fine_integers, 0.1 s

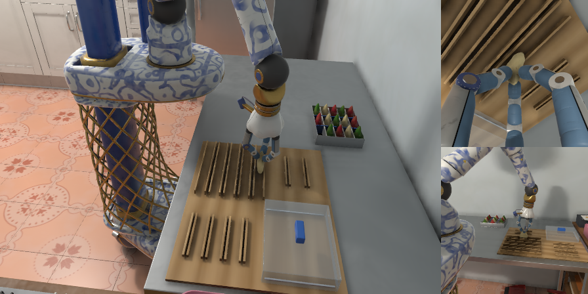R 377 -312 73, 0 13 -99, 96 27 3, 11, tips 0 -12 147, 12 7 147, -12 7 146. Base. Camera 354 -1044 629, -10 80 -60, 99 13 2
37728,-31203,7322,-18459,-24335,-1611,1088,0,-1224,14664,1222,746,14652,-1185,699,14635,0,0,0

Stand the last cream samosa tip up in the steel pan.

37720,-31109,9398,-18456,-24329,-1614,0,0,-842,14481,819,408,14441,-829,464,14461,-8,-13,0
